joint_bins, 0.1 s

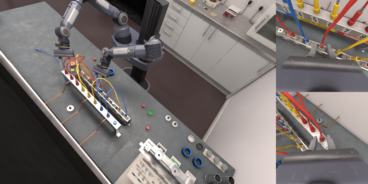R joints 8 50 23 73 -6 31 -48, 681 -56 176, 45 55 -70, 77 -64 -1, 32. L joints 13 52 42 106 -111 66 106, 582 129 114, 65 22 -72, 31 -95 -2, 32. Torso joints 520. Base. Camera 902 613 956, -49 -24 -84, -67 72 18

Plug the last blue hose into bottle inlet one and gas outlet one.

129 127 128 129 128 129 128 75 127 126 129 130 130 129 129 75 128 128 128 128
